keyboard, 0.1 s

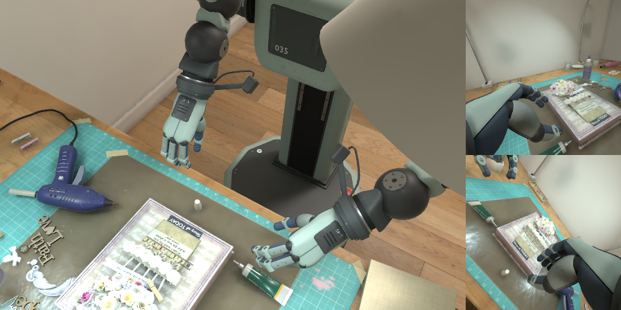R -83 562 461, 0 100 1, -48 1 -87, 26, tips 12 20 104, 18 59 105, 3 59 105, -10 59 102. L 50 559 288, -63 70 34, 56 12 82, 46, tips 13 -10 104, 20 -68 105, 5 -68 105, -9 -34 56. Camera 722, -1 77 63, 100 1 0

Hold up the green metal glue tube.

R> a1 f12 L> a1 f12 w1
